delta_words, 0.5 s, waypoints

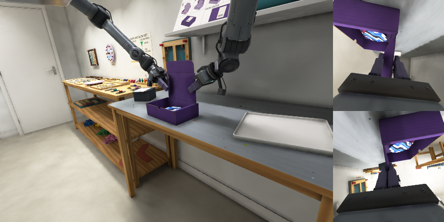R 102 157 765, -56 57 60, -74 -1 -67, 7. L -2 159 883, 53 57 -62, 78 -3 63, 30. Base. Camera 1083, -3 31 95, 100 9 0

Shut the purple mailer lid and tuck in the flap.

R left 2 down 2 tipaway 0 close 3 L right 1 away 2 tipaway 0 close 22 B500500500
